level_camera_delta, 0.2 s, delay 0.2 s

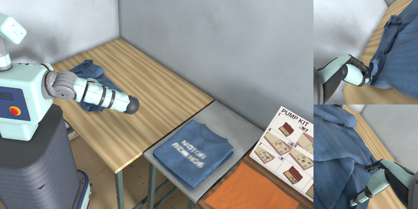R -256 1161 1230, 0 100 1, 56 -1 83, 81, tips 13 -10 103, 18 88 105, 4 90 105. L -593 1143 1387, -4 99 13, 23 14 -96, 0, tips 14 -34 103, 18 -46 105, 4 -46 104. Base. Camera 1174, 3 69 72, 100 -5 0

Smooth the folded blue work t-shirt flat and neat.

R504502495499500501500t499500500i500501500m498496501 L500500500t501484493i499512495m500504498 B500500500
